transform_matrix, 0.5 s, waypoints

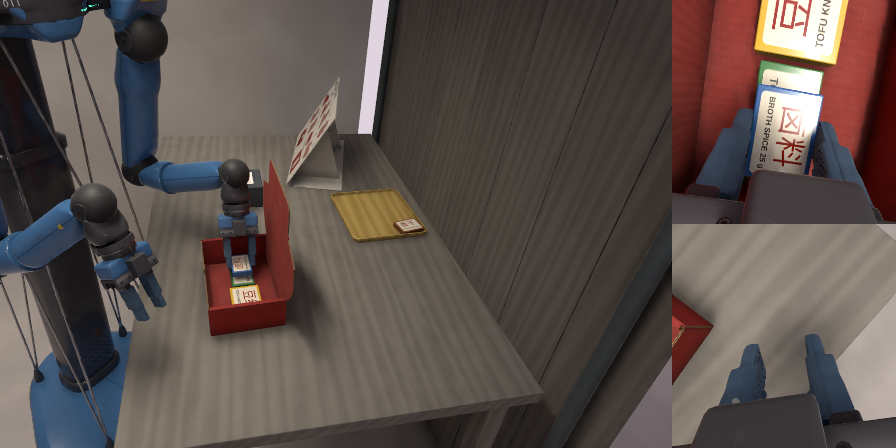R 400 -148 154, 43 0 -90, 1 -100 1, 34. L 380 163 53, 26 -27 -93, -72 -69 0, 49. Base. Camera 993 -622 843, -35 76 -56, 88 46 8
right matrix: 0.901 0.007 0.435 0.400 0.009 -1.000 -0.002 -0.148 0.435 0.006 -0.901 0.154; gripper: 0.034
left matrix: 0.640 -0.723 0.260 0.380 -0.670 -0.690 -0.273 0.163 0.377 0.001 -0.926 0.053; gripper: 0.049
base: 0.000 0.000 0.000

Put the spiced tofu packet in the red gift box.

left matrix: 0.640 -0.723 0.260 0.379 -0.670 -0.690 -0.272 0.163 0.377 0.000 -0.926 0.044; gripper: 0.062
